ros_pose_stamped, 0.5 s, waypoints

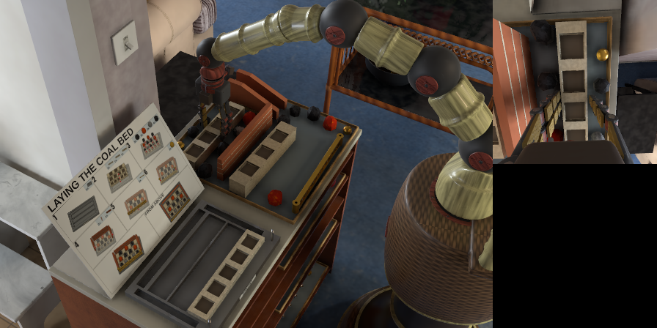R 762 -155 54, 0 -1 -100, 97 -25 0, 63. Base. Camera 297 1135 1369, 18 -65 -73, -96 -28 1
pose: {position: {x: 0.7618, y: -0.1552, z: 0.0536}, orientation: {x: 0.791, y: 0.612, z: -0.002, w: 0.002}}
gripper: {position: 0.0625}
base: {forward: 0.0000, left: 0.0000, turn_left: 0.000}

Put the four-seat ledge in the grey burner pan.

pose: {position: {x: 0.7619, y: -0.1557, z: 0.0540}, orientation: {x: 0.791, y: 0.612, z: -0.003, w: 0.002}}
gripper: {position: 0.0156}
base: {forward: 0.0001, left: 0.0000, turn_left: 0.000}
